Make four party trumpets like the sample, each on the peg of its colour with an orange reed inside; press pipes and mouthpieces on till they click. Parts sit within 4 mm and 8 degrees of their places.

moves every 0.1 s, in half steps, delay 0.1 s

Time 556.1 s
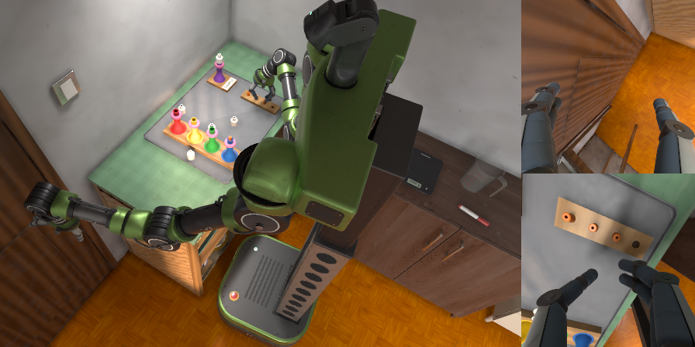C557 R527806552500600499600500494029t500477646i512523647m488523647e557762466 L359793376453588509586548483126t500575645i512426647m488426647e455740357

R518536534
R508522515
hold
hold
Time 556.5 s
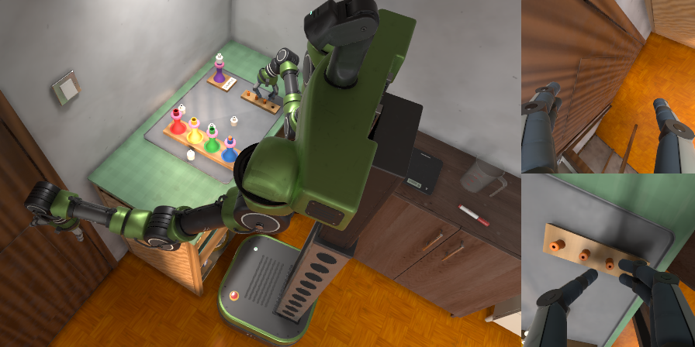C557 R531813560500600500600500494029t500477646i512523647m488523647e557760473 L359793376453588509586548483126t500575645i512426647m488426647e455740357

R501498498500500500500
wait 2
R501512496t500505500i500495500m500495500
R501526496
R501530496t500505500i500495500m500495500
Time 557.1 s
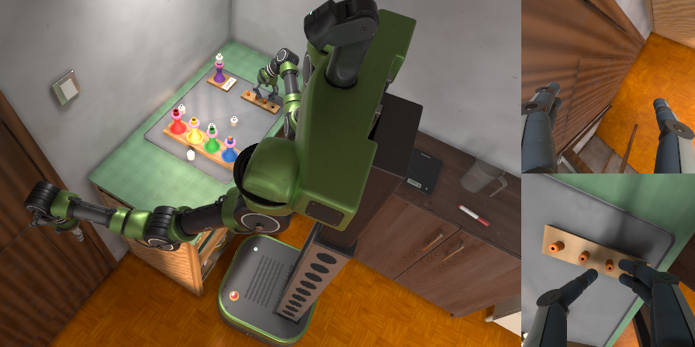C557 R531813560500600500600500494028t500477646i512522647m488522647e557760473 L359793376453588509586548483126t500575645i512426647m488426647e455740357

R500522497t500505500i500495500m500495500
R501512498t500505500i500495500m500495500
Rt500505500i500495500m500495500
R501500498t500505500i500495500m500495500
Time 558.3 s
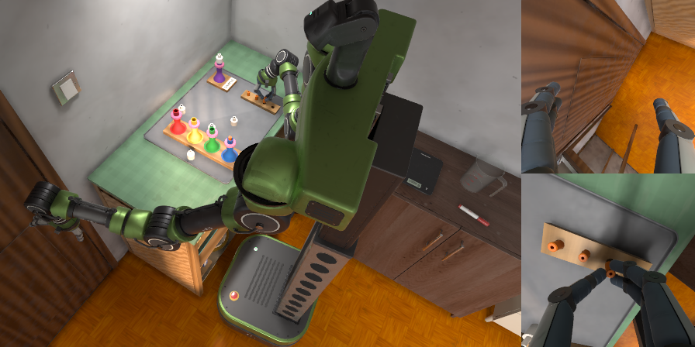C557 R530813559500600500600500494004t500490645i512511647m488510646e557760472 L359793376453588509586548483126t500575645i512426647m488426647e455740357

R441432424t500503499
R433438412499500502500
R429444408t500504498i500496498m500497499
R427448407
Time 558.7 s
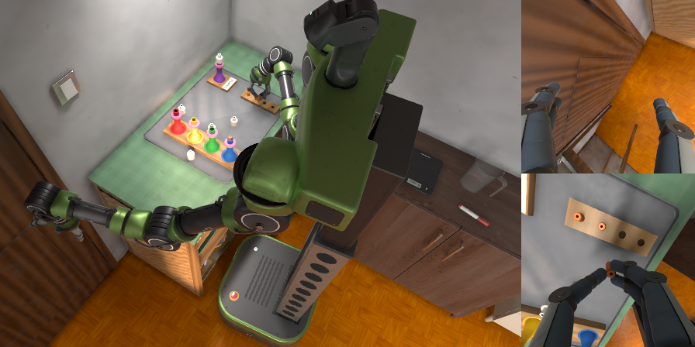C557 R521801548501600500600499494004t500490645i512511647m488510646e556762464 L359793376453588509586548483126t500575645i512426647m488426647e455740357

R426452405
R424456404t500503499
R424458404
R425462403
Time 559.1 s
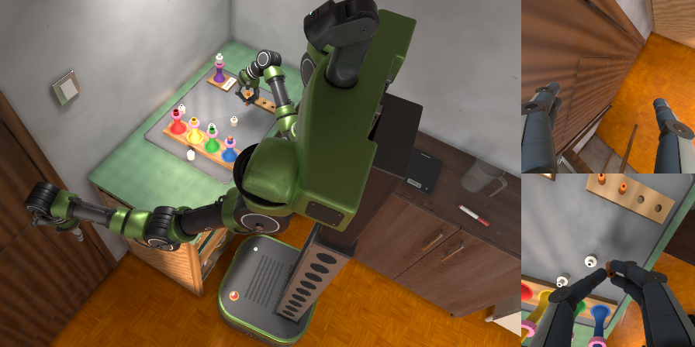C557 R508792532500600500600500494003t500490645i512511646m488510646e556763455 L359793376453588509586548483126t500575645i512426647m488426647e455740357

R424464401
R424466401
R422468403
R422470403
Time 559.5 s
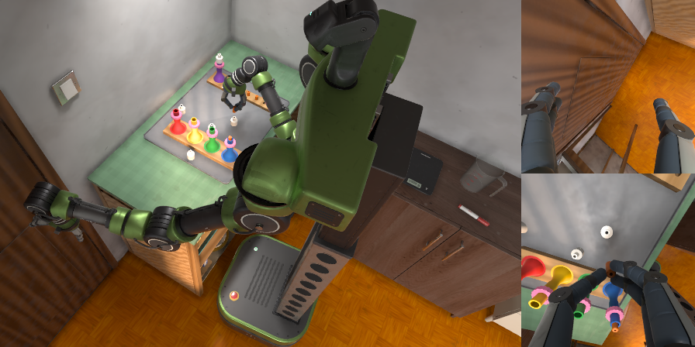C557 R494786515500600500600500494003t500490645i512511646m488510646e558764449 L359793375453588509586548483126t500575645i512426647m488426647e455740357

R424474404
R433482412
R441490424
R459502447
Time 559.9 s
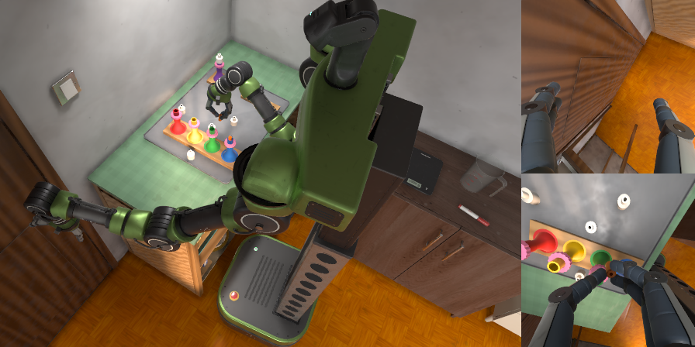C557 R481782499501600500600499494003t500490645i512511646m488510646e558764448 L359793375453588509586548483126t500575645i512426647m488426647e455740357

R474512465t500502499i500497499m500498499
R490512484
hold
Rt500503499m500499500
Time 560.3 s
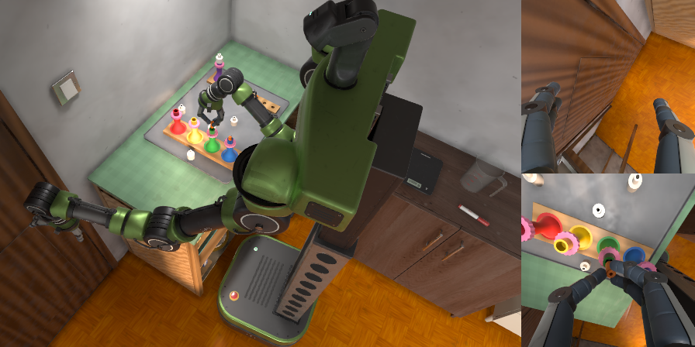C557 R475783491500600500600500494004t500490645i512511646m488510646e558764448 L359793375453588509586548483126t500575645i512426647m488426647e455740357

R503500500
hold
hold
R503502500
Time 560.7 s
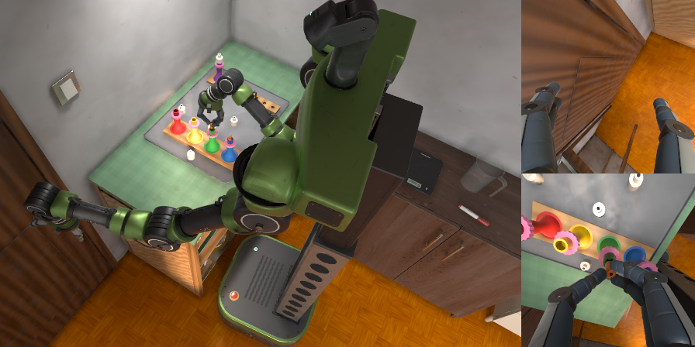C557 R474783491500600500600500494004t500490645i512511646m488510646e558764448 L359793375453588509586548483126t500575645i512426647m488426647e455740357

R504506501
R504508501
R503510500
R503510500
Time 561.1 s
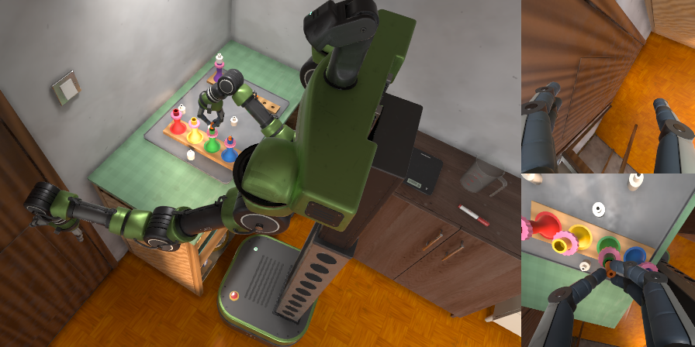C557 R475784491500600500600500494004t500490645i512511646m488510646e559764448 L359793375453588509586548483126t500575645i512426647m488426647e455740357

R503512500
R502514501
R500514500
R500514500
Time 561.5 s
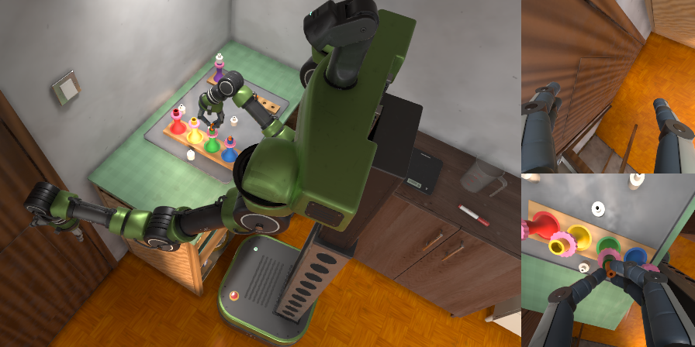C557 R475786491500600500600500494004t500490645i512511646m488510646e560764447 L359793375453588509586548483126t500575645i512426647m488426647e455740357

R501512498
R501512498
R501512498
hold
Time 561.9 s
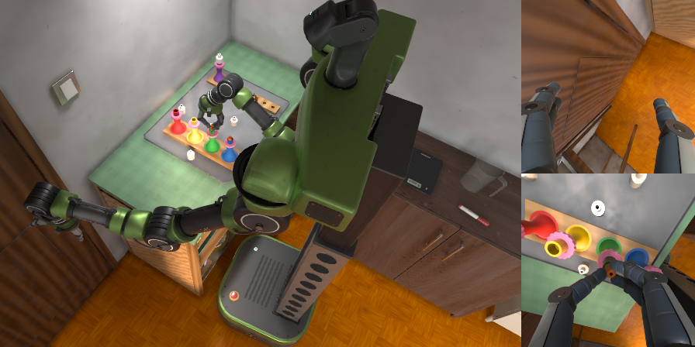C557 R475789491500600500600500494004t500490645i512511646m488510646e560764447 L359793375453588509586548483126t500575645i512426647m488426647e455740357

hold
hold
R502500501m500498499
Rt500501500i500499500m500499500
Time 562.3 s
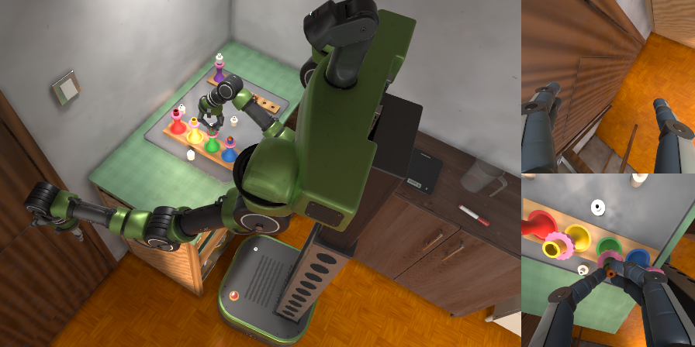C557 R474790491500600500600500494004t500490645i512511646m488510646e561764446 L359793375453588509586548483126t500575645i512426647m488426647e455740357

R502502501t500499500i500501500m500501500
Rt500498500i500502500m500502500
Rt500497500i500503500m500503500
R503496500t500496500i500504500m500505500
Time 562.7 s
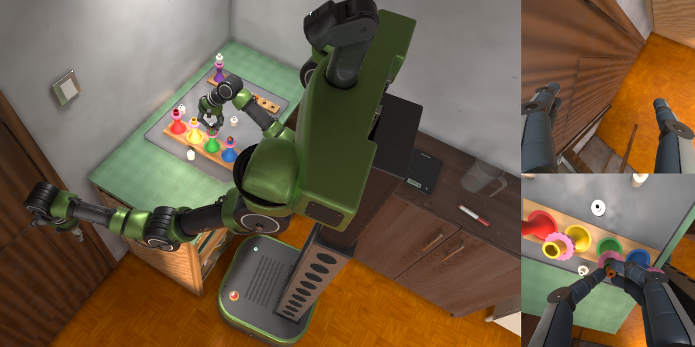C557 R474790491500600500600500494006t500488645i512512646m488511646e561764447 L359793375453588509586548483126t500575645i512426647m488426647e455740357

R504492501t500491500i500510500m500510500
R508480509t500490500i500513500m500513500
R516472521i500508500m500508500
R534474550i500503500
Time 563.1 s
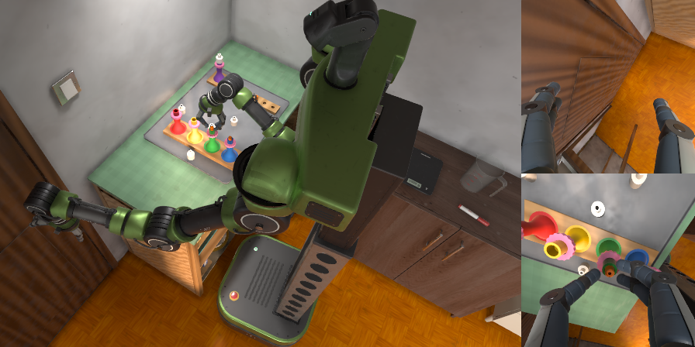C557 R475788492500600500600500494025t500479645i512522646m488521646e560764447 L359793375453588509586548483126t500575645i512426647m488426647e455740357

R550484577
R562500597
R570512606
R572522610
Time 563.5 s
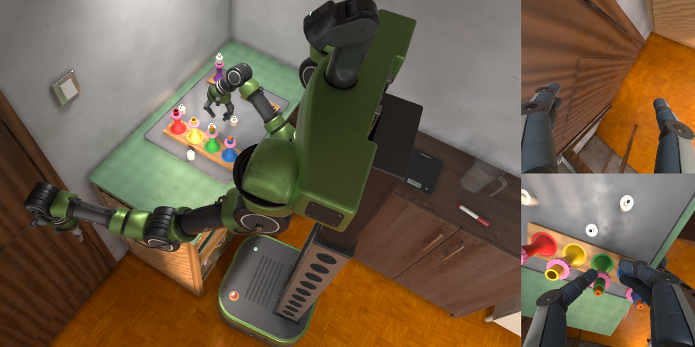C557 R483786505500600499600500494029t500477645i512523646m488523646e558764448 L359793375453588509586548483126t500575645i512426647m488426647e455740357

R572526610
R570532609
R571534608
R570538606
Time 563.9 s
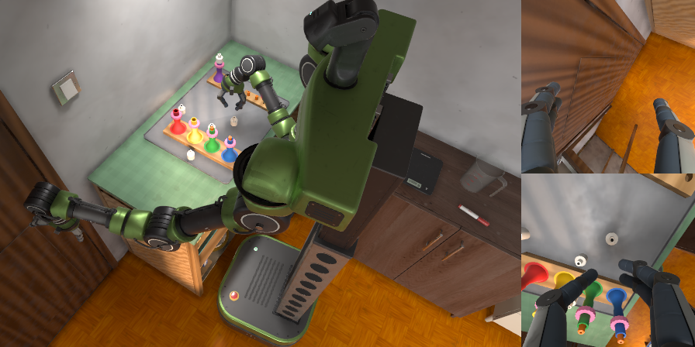C557 R495791524500600499600500494029t500477645i512523646m488523646e556763453 L359793375453588509586548483126t500575645i512426647m488426647e455740357

R570540606
R568542605
R568544605
R567546604
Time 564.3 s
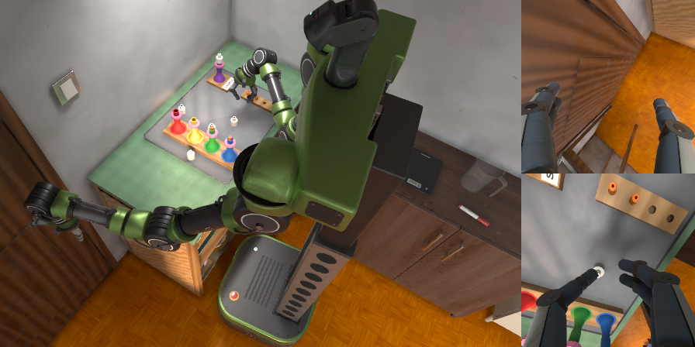C557 R507798543500600499600500494029t500477645i512523646m488523646e554762462 L359793376453588509586548483126t500575645i512426647m488426647e455740357

R566548601
R560548590
R550546577
R536542554
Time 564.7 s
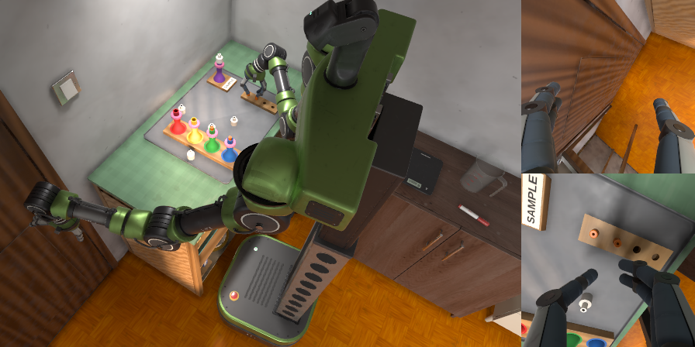C557 R517807560500600499600500494029t500477645i512523646m488523646e554760474 L359793376453588509586548483126t500575645i512426647m488426647e455740357

R524534531
R511522512503502500500
hold
R501502498
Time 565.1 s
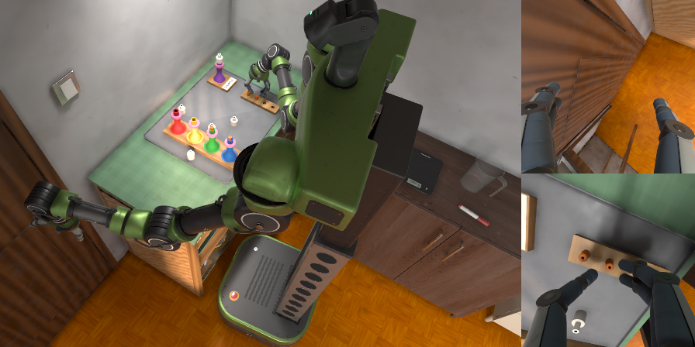C557 R521813566500600499600500493029t500477645i512523646m488523646e554758479 L359793376453588509586548483126t500575645i512426647m488426647e456740357

hold
hold
R501512498501498498500t500505500i500496500m500496500
R500524497
R500528497t500505500i500496500m500496500
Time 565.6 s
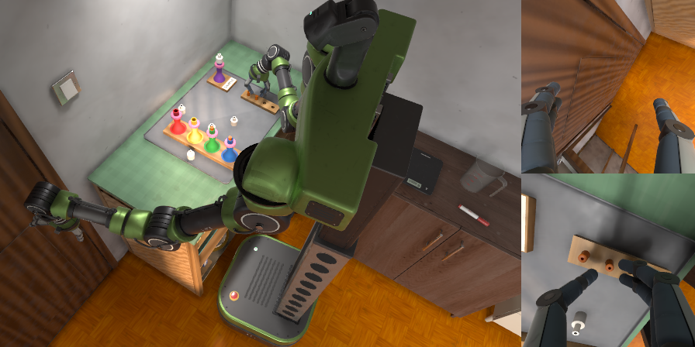C557 R521814566500600500600500493028t500477645i512522646m488522646e554758479 L359793376453588509586548483126t500575645i512426647m488426647e456740357

R500522497t500505500i500496500m500496500
Rt500505500i500496500m500496500
R501504498t500505500i500496500m500496500
Rt500505500i500496500m500496500
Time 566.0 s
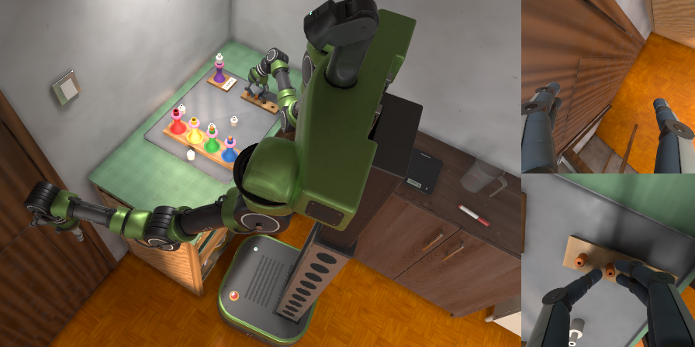C557 R521818565501600500600499494016t500484645i512517646m488517646e554758479 L359793376453588509586548483126t500575645i512426647m488426647e455740357

Rt500505500i500496500m500496500
R501496498t500505500i500496500m500496500
R501492498t500505500i500496500m500496500
R501478498t500499500i500496500m500501500
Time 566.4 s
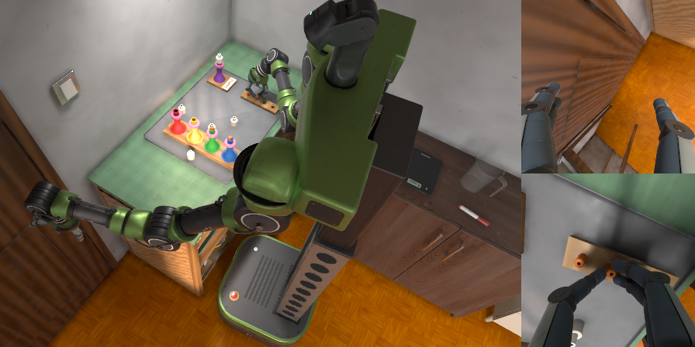C557 R521818565500600500600500494007t500489646i512513646m488513646e554758479 L359793376453588509586548483126t500575645i512426647m488426647e455740357

R498464496t500502499i500499500m500499500
R484452481t500505498i500498499m500496499
R467448464t500505498i500500499m500497499
R446444443i500498499m500496499
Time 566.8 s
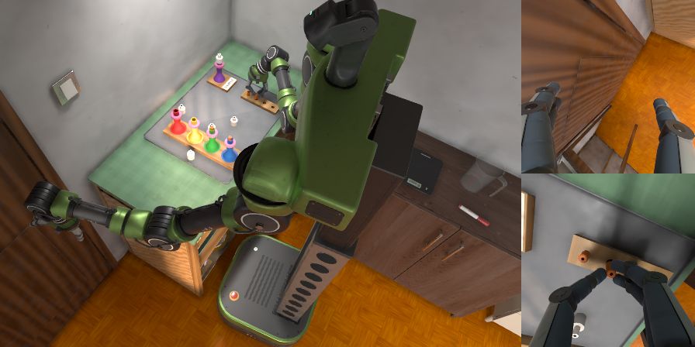C557 R520813565500600501600500494005t500490646i512512647m488513647e554758478 L359793376453588509586548483126t500575645i512426647m488426647e455740357

R429444429
R419444416t500503499
R415448412
R413450411i500497499m500496498
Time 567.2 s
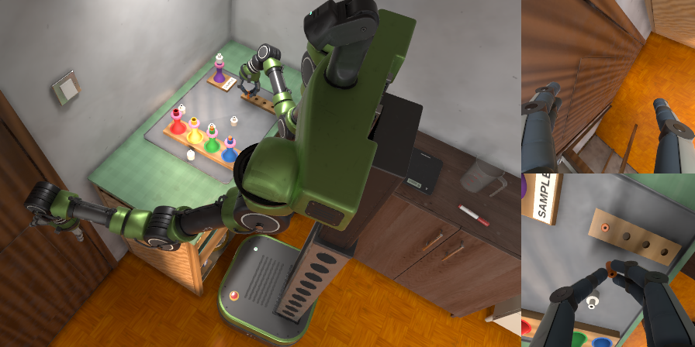C557 R509804554501600501600499494004t500491645i512512646m488513647e552760471 L359793376453588509586548483126t500575645i512426647m488426647e455740357

R413452411t500504499
R415454412
R412456412
R412458412t500504498
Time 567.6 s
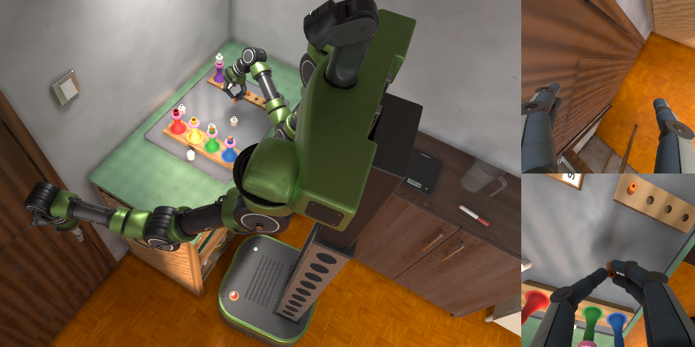C557 R494796539501600501600499494004t500491646i512512646m488513646e551762464 L359793376453588509586548483126t500575645i512426647m488426647e455740357

R412458409
R412460409
R412460409
R412464409
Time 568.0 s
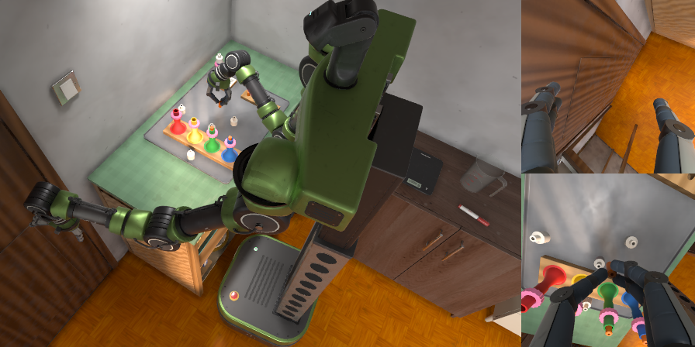C557 R478789524501600501600499494004t500491645i512512646m488513646e548762460 L359793376453588509586548483126t500575645i512426647m488426647e456740357

R413466411
R420474419
R430482431
R452496449
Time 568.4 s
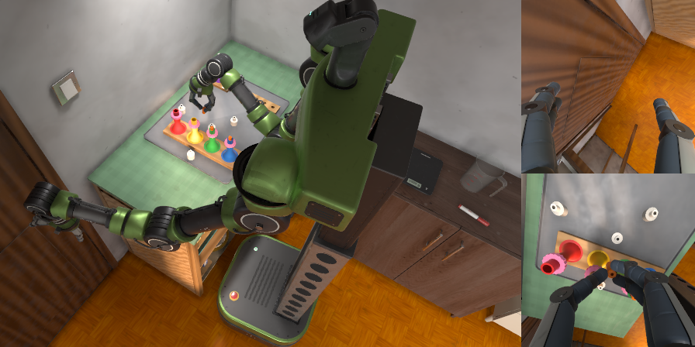C557 R463783509501600501600499494004t500491645i512512646m488513646e543762459 L359793375453588509586548483126t500575645i512426647m488426647e456740357

R470510467
R486512483
hold
hold
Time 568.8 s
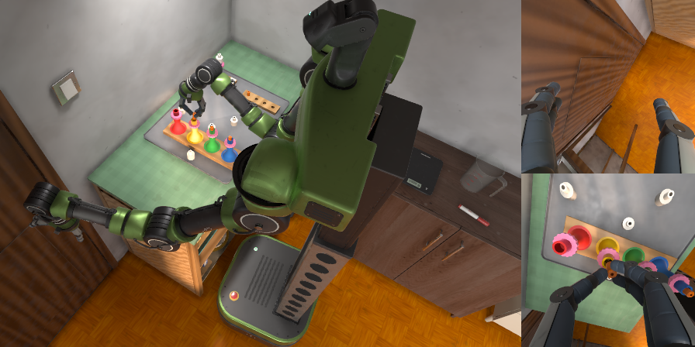C557 R456784502501600501600499494004t500491645i512512646m488513646e541761459 L359793375453588509586548483126t500575645i512426647m488426647e456740357

hold
hold
R503500503
R500502506
R500506506
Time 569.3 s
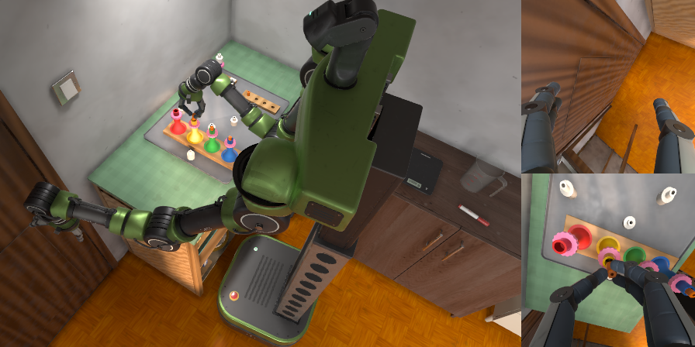C557 R455784502501600501600499494004t500491645i512512646m488513646e541761458 L359793375453588509586548483126t500575645i512426647m488426647e456740357

R500508503
R503510500
R501512498
R501512498
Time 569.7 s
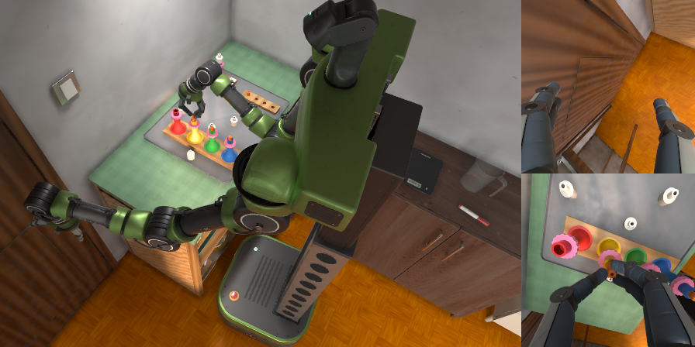C557 R455786502501600501600499494004t500491645i512512646m488513646e541761459 L359793375453588509586548483126t500575645i512426647m488426647e456740357

R501514498
R501514498
R501514498
R500512500
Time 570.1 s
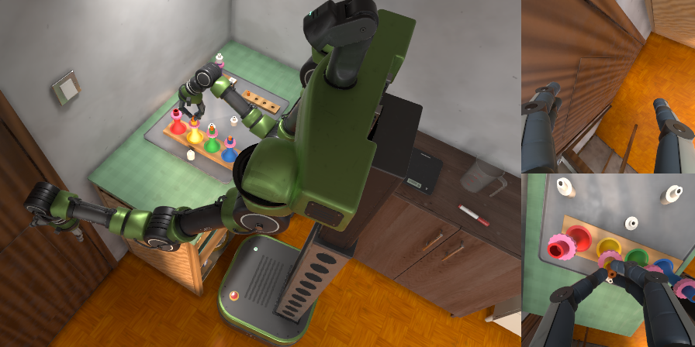C557 R455788502501600501600499494004t500491645i512512646m488513646e542761458 L359793375453588509586548483126t500575645i512426647m488426647e456740357

R500510500
hold
hold
hold
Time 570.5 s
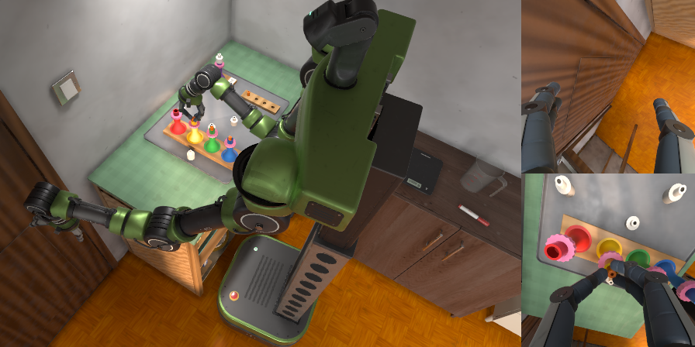C557 R455790502501600500600499494004t500491645i512512646m488513646e542761458 L359793375453588509586548483126t500575645i512426647m488426647e456740357

R503498500t500503499i500497499
R503500500t500501499i500498499m500498499
Rt500499500i500501500m500501500
Rt500499500i500502500m500502500
Rt500497500i500504500m500503500
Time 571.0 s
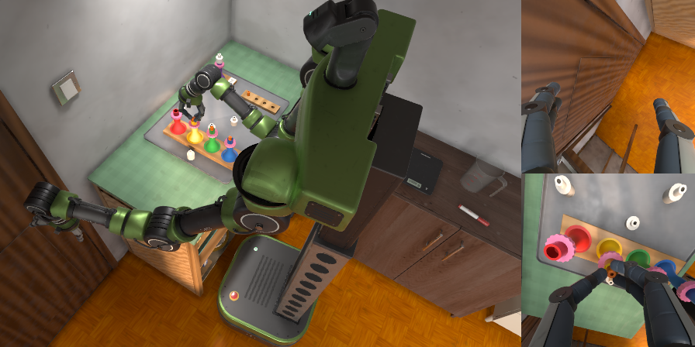C557 R455790502501600501600499494006t500490645i512512646m488514647e542762458 L359793375453588509586548483126t500575645i512426647m488426647e456740357

R503496500t500496500i500504500m500504500
R504490501t500489500i500509500m500509500
R511480509t500488500
R519472521m500505500
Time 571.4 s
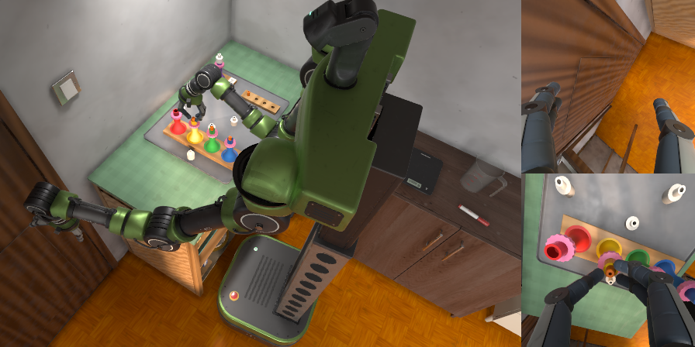C557 R455789502501600501600499494019t500483645i512518646m488520647e542762458 L359793375453588509586548483126t500575645i512426647m488426647e456740357

R539474546
R560484572
R577500592
R583514600
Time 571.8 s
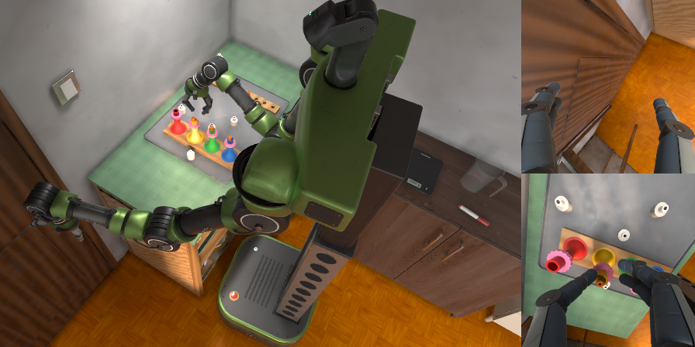C557 R462786511500600500600500494029t500476645i512522646m488523647e543761460 L359793375453588509586548483126t500575645i512426647m488426647e456740357

R585524601
R584530602500500500500
R584532602
R583536600
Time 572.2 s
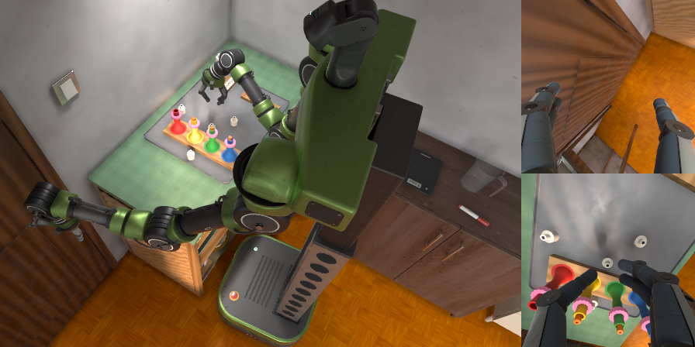C557 R476790528500600500600500494029t500476645i512522646m488523647e546761463 L359793376453588509586548483126t500575645i512426647m488426647e456740357

R583538600
R582540598
R582542598500500500500
R580544597
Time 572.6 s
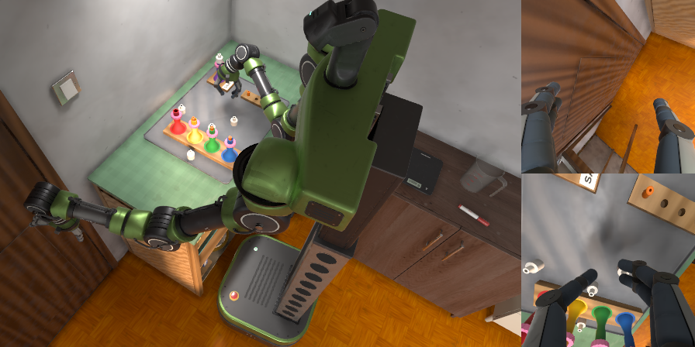C557 R490797546500600500600500494029t500476645i512522646m488523647e547760469 L359793376453588509586548483126t500575645i512426647m488426647e456740357

R580546597
R579548593502500501500
R571548584
R561548570
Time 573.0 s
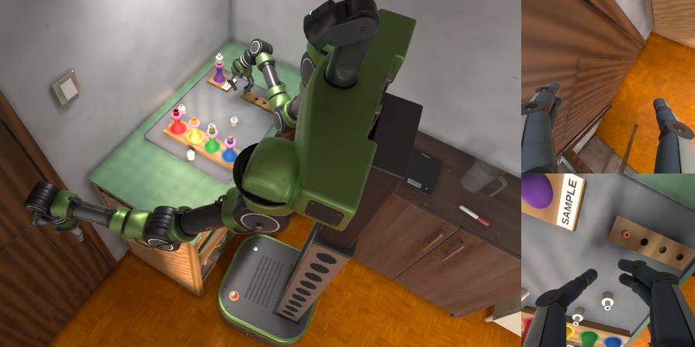C557 R504805563499600499600501494029t500476645i512522646m488523647e548758479 L359793376453588509586548483126t500575645i512426647m488426647e456740357

R544542550
R528536529
R514522512
R506510502
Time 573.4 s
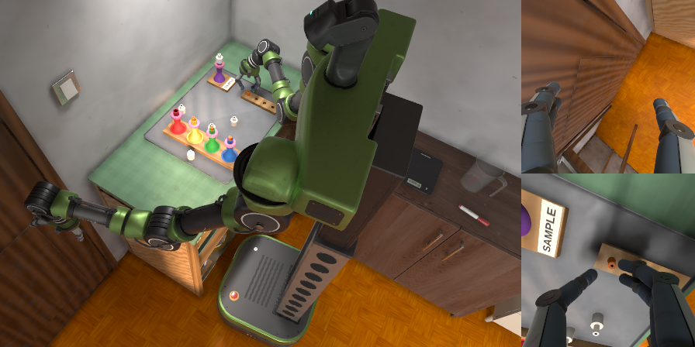C557 R511813571499600499600501494029t500476645i512522646m488523647e550755486 L359793376453588509586548483126t500575645i512426647m488426647e456740357

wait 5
R500498497
hold
hold
hold
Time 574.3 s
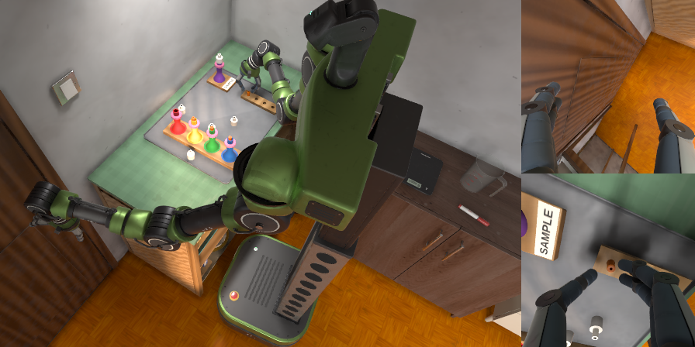C557 R511814571499600500600501494029t500476645i512522646m488523647e550755486 L359793376453588509586548483126t500575645i512426647m488426647e456740357

R503510497t500504500i500496500m500496500
R504520495501500498500m500495500
R504524495t500505500i500496500m500495500
R503520497t500505500i500496500m500495500
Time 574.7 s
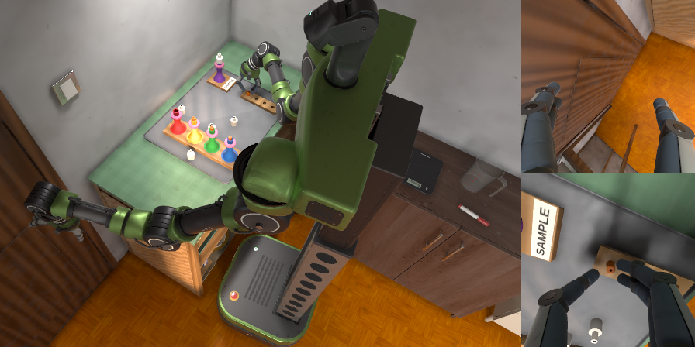C557 R511816571500600500600500494023t500479645i512519646m488519647e550755486 L359793376453588509586548483126t500575645i512426647m488426647e456740357

Rt500504500i500496500m500495500
Rt500505500i500496500m500495500
Rt500505500i500496500m500495500
Ri500496500m500495500
